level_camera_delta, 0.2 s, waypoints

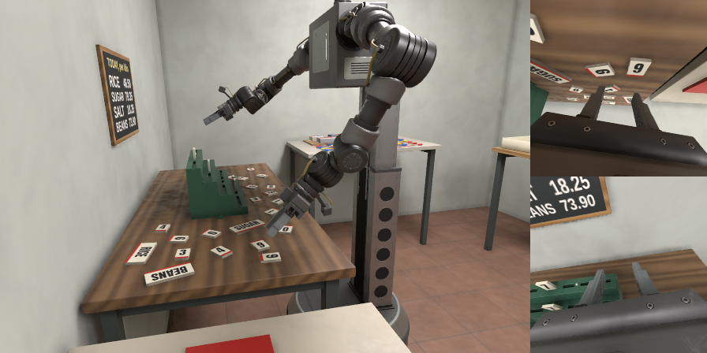R -265 119 1458, -87 47 -16, -21 -6 98, 48. L 4 350 789, -68 72 -9, 2 -10 -99, 48. Base. Camera 419, -1 25 97, 100 4 0

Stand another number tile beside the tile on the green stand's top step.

R500500500499501499500 L509528469509490503500
